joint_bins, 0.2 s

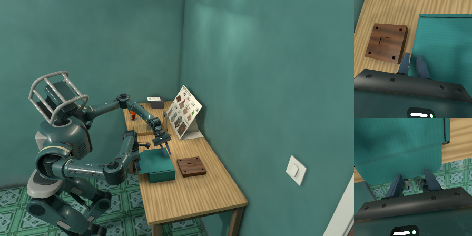R joints 97 25 -91 110 -93 87 75, 421 -42 77, 17 3 -98, 16 -99 0, 55. L joints 102 30 -109 83 -73 39 -38, 601 38 90, 37 -53 -76, -93 -17 -33, 19. Torso joints 273. Base. Camera 477 -1218 1029, 12 87 -48, 99 -11 5

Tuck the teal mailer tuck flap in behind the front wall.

123 129 123 132 118 122 132 128 128 127 128 127 129 129 127 46 128 128 128 128
